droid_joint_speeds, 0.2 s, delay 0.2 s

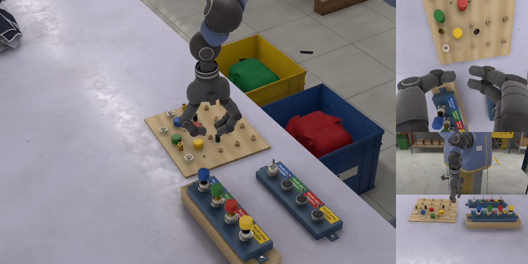R joints -11 128 -9 107 -57 30 -10, 580 -696 1028, 0 2 -100, -59 81 2, 24, tips 0 -24 159, 15 23 161, -15 23 161. Torso joints 626. Base. Camera 1848 -162 2124, -71 -32 -62, -38 92 -4

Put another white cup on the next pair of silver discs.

[-0.16, -0.13, -0.05, -0.11, 0.11, -0.13, -0.13, 0.84, 0.000, 0.000, 0.000, 0.000, 0.000, 0.000, 0.000, 0.000, 0.000, 0.001, 0.000, 0.000, 0.00]
